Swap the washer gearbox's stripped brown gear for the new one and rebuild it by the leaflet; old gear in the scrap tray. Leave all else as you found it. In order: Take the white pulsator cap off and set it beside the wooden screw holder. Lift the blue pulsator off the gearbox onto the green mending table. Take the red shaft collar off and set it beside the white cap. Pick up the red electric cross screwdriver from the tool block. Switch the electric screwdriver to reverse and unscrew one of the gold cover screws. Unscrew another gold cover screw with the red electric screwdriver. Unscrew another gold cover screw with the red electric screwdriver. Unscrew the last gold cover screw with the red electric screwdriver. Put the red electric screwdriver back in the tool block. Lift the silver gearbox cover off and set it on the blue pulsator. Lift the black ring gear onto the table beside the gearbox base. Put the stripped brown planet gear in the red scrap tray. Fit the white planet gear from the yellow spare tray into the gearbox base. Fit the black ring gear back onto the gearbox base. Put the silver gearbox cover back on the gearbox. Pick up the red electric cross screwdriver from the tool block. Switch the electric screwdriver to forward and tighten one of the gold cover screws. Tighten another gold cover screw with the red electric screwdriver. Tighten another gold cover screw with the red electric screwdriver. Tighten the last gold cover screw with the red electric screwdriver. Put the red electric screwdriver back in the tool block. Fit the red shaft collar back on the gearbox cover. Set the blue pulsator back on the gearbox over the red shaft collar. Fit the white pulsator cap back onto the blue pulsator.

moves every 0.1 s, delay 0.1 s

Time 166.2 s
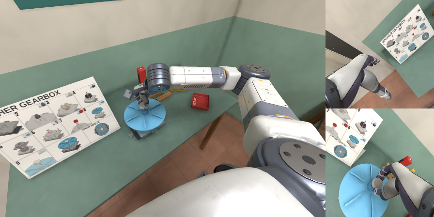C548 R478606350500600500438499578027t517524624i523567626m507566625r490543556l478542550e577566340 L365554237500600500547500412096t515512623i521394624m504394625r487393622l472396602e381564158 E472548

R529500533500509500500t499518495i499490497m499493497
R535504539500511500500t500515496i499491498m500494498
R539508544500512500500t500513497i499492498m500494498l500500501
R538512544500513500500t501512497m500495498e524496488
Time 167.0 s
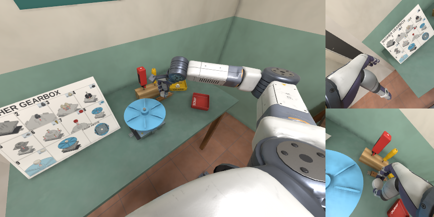C548 R503614379500600500462500593029t515522624i524567625m506567625r490543556l478542551e593565332 L365554237500600500547500412096t515512623i521394624m504394625r487393622l472396602e381564158 E472548

R530539534501510500500
R528541532501509500500
R526543530501509500500t501512498i499493498m500495498
R523543526500508500500t500511498i499494498
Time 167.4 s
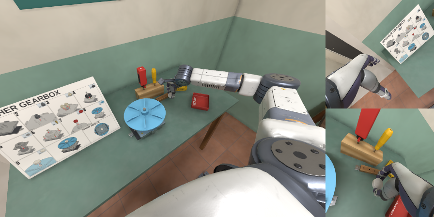C548 R515629392500600500474500597029t515523624i524567626m506567625r490543556l478542551e595569330 L365554237500600500547500412096t515512623i521394624m504394625r487393622l472396602e381564158 E472548

R514538517t501512498i499493498
R506531507e494508502
R501521501
R500513500t501509498i499495499m500497499
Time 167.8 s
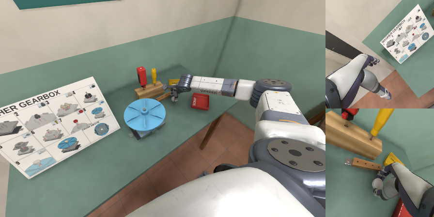C548 R520643398500600499480500598029t515523624i524567625m506567625r490543556l478542551e594574330 L365554237500600500547500412096t515512623i521394624m504394625r487393622l472396602e381564157 E472548

R500507500
hold
R500500500
hold
